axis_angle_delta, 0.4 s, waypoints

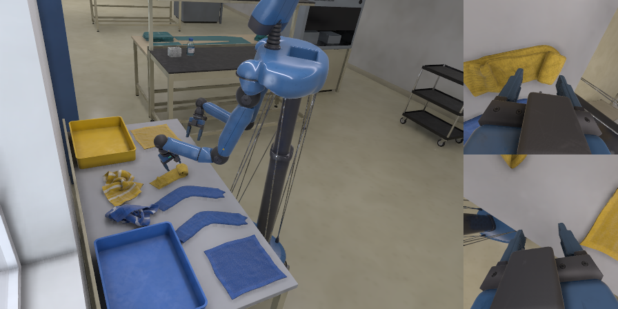R 458 -175 926, 5 42 -90, 99 -12 0, 70. L 469 138 905, -14 -42 -89, -60 -68 42, 70. Base. Camera -136 1656 2045, 15 -83 -54, -96 -24 11

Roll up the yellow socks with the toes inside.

right position: 0.0 0.0 0.0
left position: -1.2 -1.8 0.0; rotation: 0.70 -0.69 -0.19 11.9; gripper: 7.7
base: 0.0 0.0 0.0
